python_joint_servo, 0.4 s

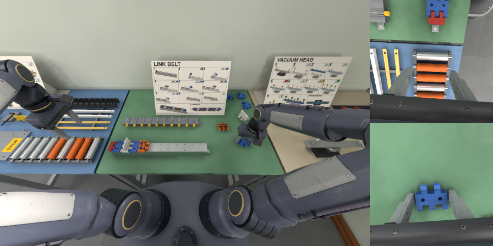R joints 17 11 6 119 -28 50 18, 357 -307 16, 0 0 -100, 20 98 0, 62. L joints -10 -5 -33 93 -21 84 65, 320 438 191, 0 0 -100, -100 4 0, 67. Torso joints 435. Base. Head 0 53. Camera 46 0 590, 60 0 -80, 0 -100 0
right.servo_j([0.300, 0.184, 0.100, 2.078, -0.484, 0.864, 0.316])
right.gripper.move(0.062)
left.servo_j([-0.172, -0.083, -0.573, 1.622, -0.371, 1.458, 1.142])
left.gripper.move(0.067)
torso.move(0.435)
base.move(0.000, 0.000, 0.000)
head.move(0.000, 0.925)

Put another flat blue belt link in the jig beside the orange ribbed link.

right.servo_j([0.298, 0.174, 0.102, 2.074, -0.478, 0.878, 0.312])
right.gripper.move(0.044)
head.move(0.003, 0.923)
